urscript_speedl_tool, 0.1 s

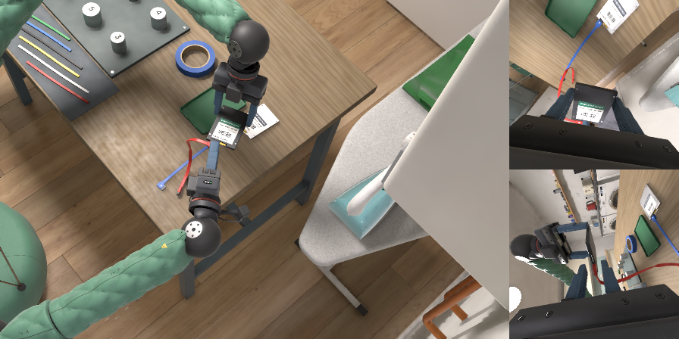R 9 1213 650, 11 0 99, 0 100 0, 26. L 50 1203 740, -9 96 -25, 93 -1 -37, 69. Camera 1438, 7 89 45, 100 -8 0

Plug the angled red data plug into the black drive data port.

speedl(in_tool([-0.006, 0.000, -0.072, 0.00, 0.00, 0.00]), a=5) # right
rq_move(195) # right
speedl(in_tool([0.054, -0.026, 0.030, 0.04, 0.00, 0.12]), a=5) # left
rq_move(118) # left
